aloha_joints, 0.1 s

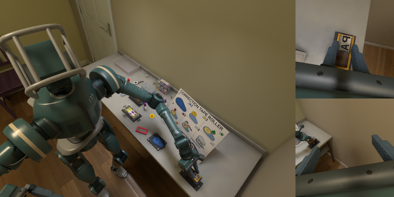R joints 11 84 39 128 -82 69 6, 398 -308 553, 83 38 -40, 49 -85 22, 110. L joints 52 31 -59 73 43 -54 -155, 653 191 98, 58 -14 -80, -24 -97 0, 28. Torso joints 470. Base. Camera 617 -203 1020, -39 56 -73, 82 57 0
[0.910, 0.539, -1.037, 1.271, 0.743, -0.943, -2.712, 0.26, 0.200, 1.466, 0.680, 2.235, -1.436, 1.212, 0.101, 1.00, 0.470, 0.000, 0.000, 0.000]

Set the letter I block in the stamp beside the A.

[0.905, 0.580, -1.029, 1.348, 0.740, -0.981, -2.678, 0.34, 0.200, 1.466, 0.681, 2.236, -1.436, 1.213, 0.102, 1.00, 0.470, 0.000, 0.000, 0.000]
